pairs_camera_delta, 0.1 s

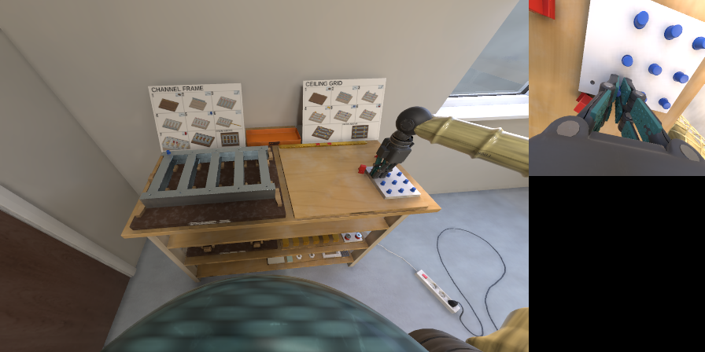R 465 -11 717, 0 70 72, 9 72 -69, 7. Base. Head 0 46. Camera 553, 0 -70 -72

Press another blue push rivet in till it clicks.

position x=+0 y=+0 z=+0 grip=-7 | base forward=+0 left=+0 turn_left=+0.0
